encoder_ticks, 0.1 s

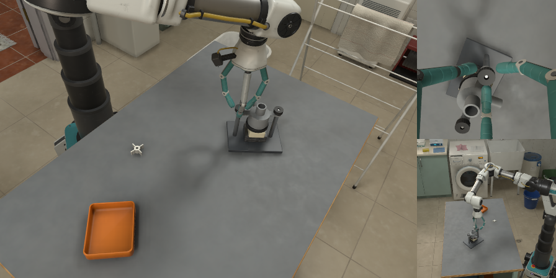R joints 9 99 -25 98 -83 72 120, 383 -533 119, 0 0 -100, 44 90 0, 31, tips 0 -22 199, 19 11 199, -19 11 199. Torso joints 427. Base. Camera 64 -1062 706, 27 59 -76, 94 -34 7
2150,3177,1762,3162,1099,2871,3415,31,0,-22,199,19,11,199,-19,11,199,427,0,0,2048

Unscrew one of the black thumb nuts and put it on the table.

2149,3175,1764,3160,1098,2873,3413,30,0,-20,199,17,10,199,-17,10,199,427,0,0,2048
